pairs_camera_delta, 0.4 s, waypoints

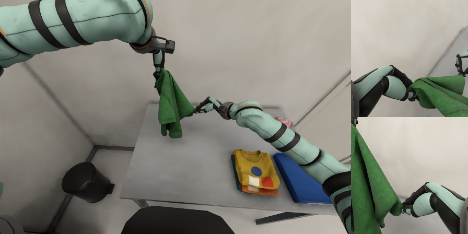R 93 -29 561, -75 37 54, 1 -82 57, 0, tips 13 33 105, 18 42 105, 5 39 105. L -51 -147 427, 1 62 79, -21 77 -60, 0, tips 13 -32 105, 16 -46 105, 3 -42 106. Base. Camera 672, 0 -68 -73

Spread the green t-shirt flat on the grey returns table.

R: position x=-1 y=+1 z=+1 rotation rx=-0.3 ry=-0.2 rz=+0.0 grip=+1 thumb thumb_x=+2 thumb_y=+20 thumb_z=-9 index index_x=-3 index_y=-14 index_z=-7 middle middle_x=+0 middle_y=-5 middle_z=-3 | L: position x=+1 y=+0 z=+0 rotation rx=+0.0 ry=+0.1 rz=+0.0 thumb thumb_x=+2 thumb_y=-20 thumb_z=-8 index index_x=+0 index_y=+11 index_z=-4 middle middle_x=+2 middle_y=+8 middle_z=-4
